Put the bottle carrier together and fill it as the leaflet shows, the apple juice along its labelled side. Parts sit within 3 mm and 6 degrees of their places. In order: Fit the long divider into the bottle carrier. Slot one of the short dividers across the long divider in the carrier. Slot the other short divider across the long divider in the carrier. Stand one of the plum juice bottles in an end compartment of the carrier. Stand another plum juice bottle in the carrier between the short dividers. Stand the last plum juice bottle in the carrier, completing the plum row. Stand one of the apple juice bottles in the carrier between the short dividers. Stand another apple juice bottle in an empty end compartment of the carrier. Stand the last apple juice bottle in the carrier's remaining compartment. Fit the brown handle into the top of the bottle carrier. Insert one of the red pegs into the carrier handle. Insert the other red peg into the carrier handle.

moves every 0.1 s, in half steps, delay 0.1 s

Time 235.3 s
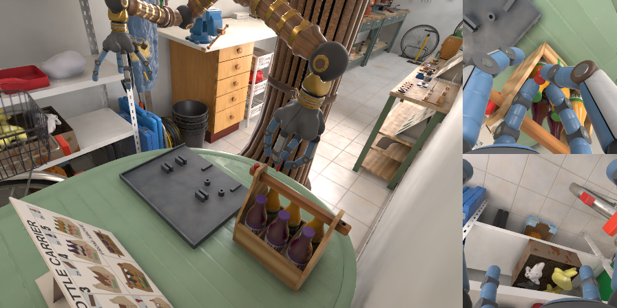C537 R393609518497600491411493456195t500390679i609500679m500609679r391500679e446562613 L547605391486599505567506574010t500515679i542500687m500485679r474499678e498495462

L565470426504500501500e539500413
L564472421e545502412
L564474419502500498500e548504417
L562474419504500499500e552502419
L556474418e556502422
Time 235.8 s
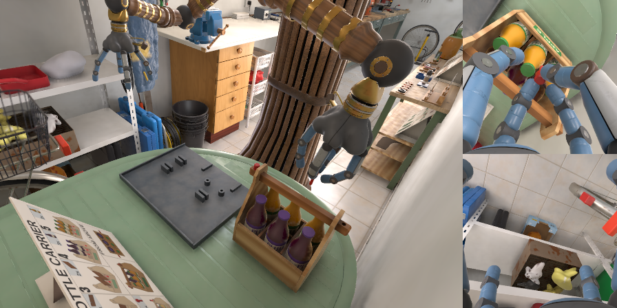C537 R393609518497600491411493456195t500390679i609500679m500609679r391500679e446562613 L564597369486599509567503574010t500515679i542500687m500485679r474499678e510494437

L551476413502498500500e557502428
L539480413502500500500e560506431
L526484415502500498500e557504440
L510490429
L495492444500500500500
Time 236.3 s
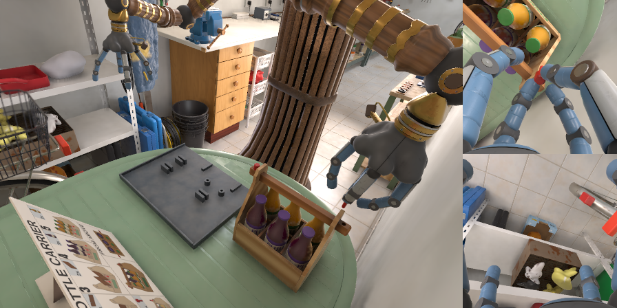C537 R393609518497600491411493456195t500390679i609500679m500609679r391500679e446562613 L573593345487598512567499574010t500515679i542500687m500485679r474499678e525495420

L486496461
L486498475
L492498488
hold
hold
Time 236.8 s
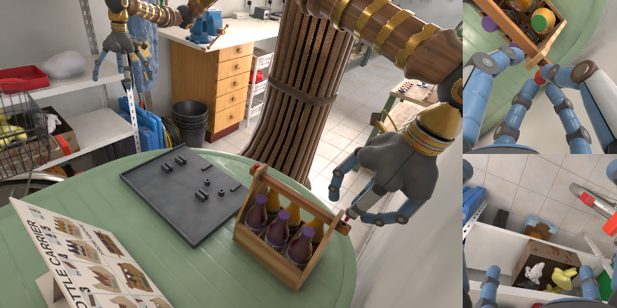C537 R393609518497600491411493456195t500390679i609500679m500609679r391500679e446562613 L570592339487598512567499574010t500515679i542500687m500485679r474499678e529496417

hold
hold
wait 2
L499498504
hold
L501498504502500500500
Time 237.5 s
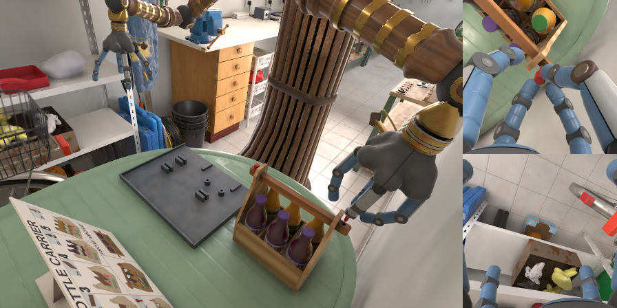C537 R393609518497600491411493456195t500390679i609500679m500609679r391500679e446562613 L570592339487598512567500574010t500515679i542500687m500485679r474499678e528496417

L502498502
hold
L502500502498500500500
L502504502497500495500
L502510502497500495500
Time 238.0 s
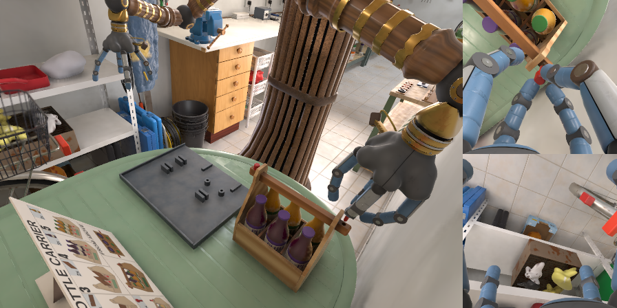C537 R393609518497600491411493456195t500390679i609500679m500609679r391500679e446562613 L570593339488599512567499574010t500515679i542500687m500485679r474499678e528496418

L501516504497500495500e492512509
L501520504e495510507
L500522502e502514500
L502524500498500500500e505514497
L502522502e502516500
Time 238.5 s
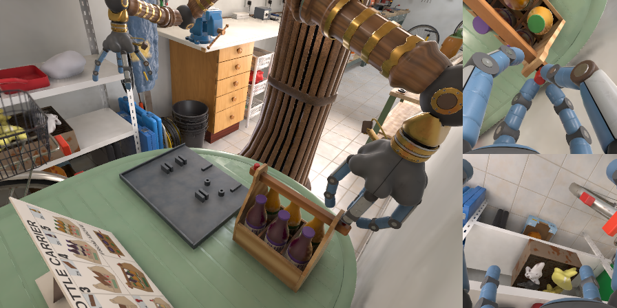C537 R393609518497600491411493456195t500390679i609500679m500609679r391500679e446562613 L570599339491599510567499574010t500515679i542500687m500485679r474499678e527499419

L502516502
L502512502
L502508502
hold
hold
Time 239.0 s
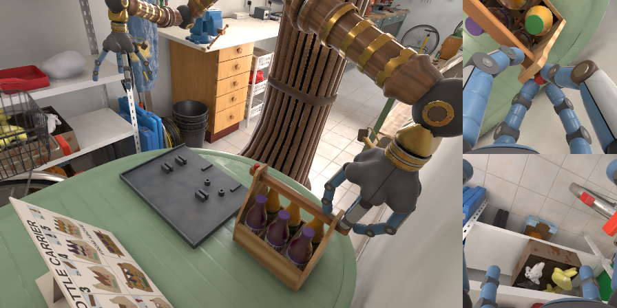C537 R393609518497600491411493456195t500390679i609500679m500609679r391500679e446562613 L570602339491599510567499574010t500515679i542500687m500485679r474499678e527501419

hold
Lt500504500i503500500m500497501r501501501
hold
Lt500504500i503500500
Lt500504499i503500499m500497500r501500500
Lt500504499i503500499m500497500
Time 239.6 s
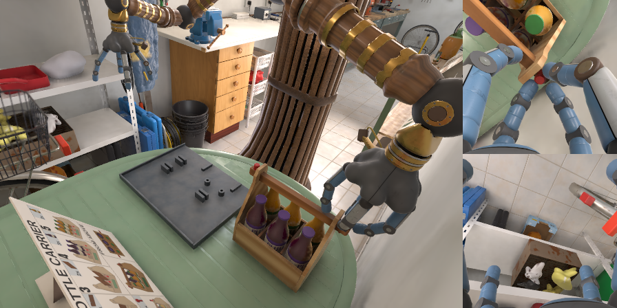C537 R393609518497600491411493456195t500390679i609500679m500609679r391500679e446562613 L570602339491599510567499574018t500520678i545500687m500482680r475500679e527501419

Lt500504499i503500499m500497500
Lt500504499i503500499m500497500
Lt500506500i503500499m500497500
Lt500507501i503500499m500497500
Lt500507502i503500499m500497500
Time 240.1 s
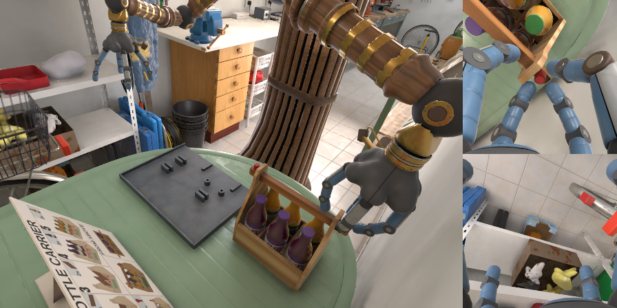C537 R393609518497600491411493456195t500390679i609500679m500609679r391500679e446562613 L570602339491599510567499574030t500528678i549500685m500478680r475500679e527501419

Li503500499m500497500
Li503500499m500497500
L502496502i481500494m500492499r493500500
L502486502t500505500i486500495m500487499r487500500
L501474504t500511500i495500496m500483500r483500500
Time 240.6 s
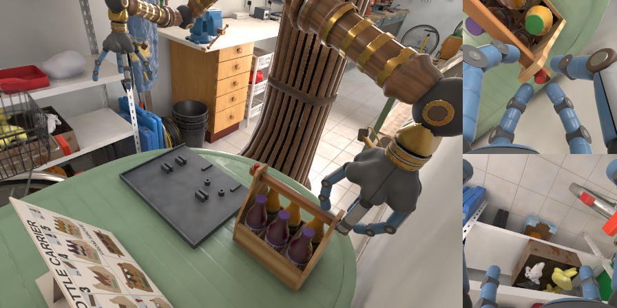C537 R393609518497600491411493456195t500390679i609500679m500609679r391500679e446562613 L570601339491599510567499574043t500533679i539500680m500470679r470500679e527501419

L502468514498500500500t500515500i510500499m500481500r482500500
L505470529494500501500t500517500i516500500m500481500r481500500
L510472552484500501500t500517500i518500500m500481500r481500500e452476545
L514472575476498500500t500517500i518500500m500482500r482500500e434472568
L515470592472498499500e430480582
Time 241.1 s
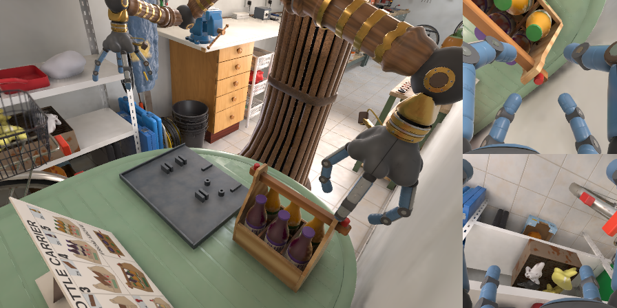C537 R393609518497600491411493456195t500390679i609500679m500609679r391500679e446562613 L572593349490599497567509574097t500559679i558500679m500442679r442500679e516494429

L516472598472498499500e430486590
L518472600470498499500e438492591
L519472603468498499500e443500596
L519474603470498499500e452510593
L520476597472498499500e461518587
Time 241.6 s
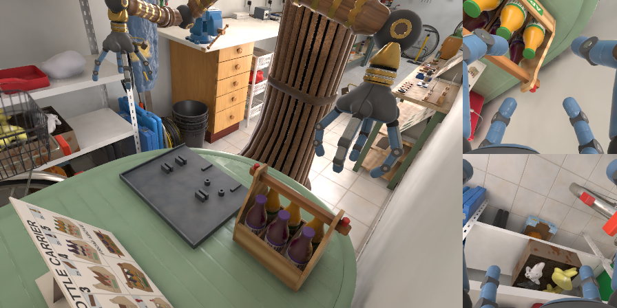C537 R393609518497600491411493456195t500390679i609500679m500609679r391500679e446562613 L576585376490594467566531569109t500565679i565500679m500435679r436500679e500493455

L516482576476498500500e474516569
L512488549484500499500e487512544
L508496524494500501500
hold
hold
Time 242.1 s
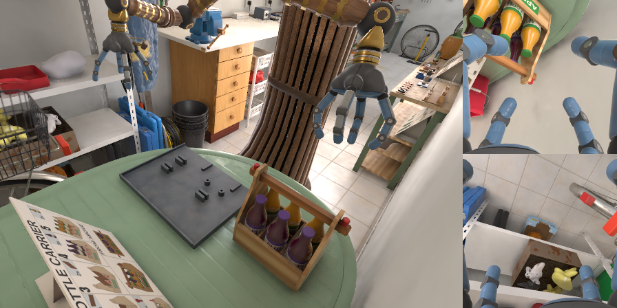C537 R393609518497600491411493456195t500390679i609500679m500609679r391500679e446561613 L579582388490588454565541564109t500565679i565500679m500435679r436500679e496496465

hold
L502500502500500500500
hold
hold
L504500499
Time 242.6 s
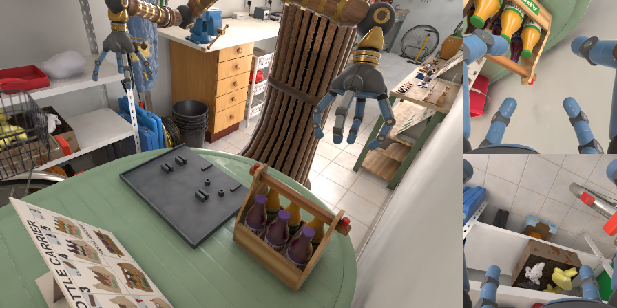C537 R393609518497600491411493456195t500390679i609500679m500609679r391500679e446561613 L579582388490588454565540564109t500565679i565500679m500435679r436500679e496496466

hold
hold
hold
hold
hold
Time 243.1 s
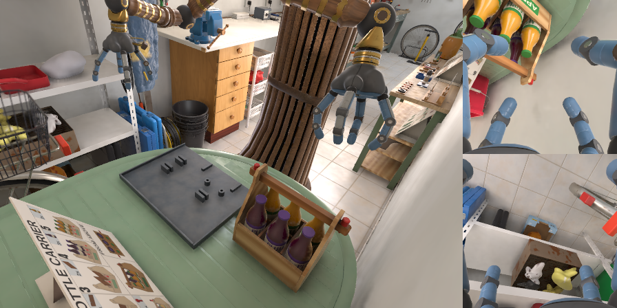C537 R393609518497600491411493456195t500390679i609500679m500609679r391500679e446561613 L579582388490588454565540564109t500565679i565500679m500435679r436500679e496496465

hold
hold
hold
hold
hold
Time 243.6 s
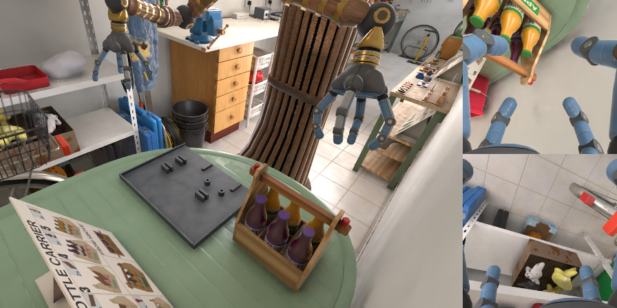C537 R393609518497600491411493456195t500390679i609500679m500609679r391500679e446561613 L579582388490588454565540564109t500565679i565500679m500435679r436500679e496496465

done
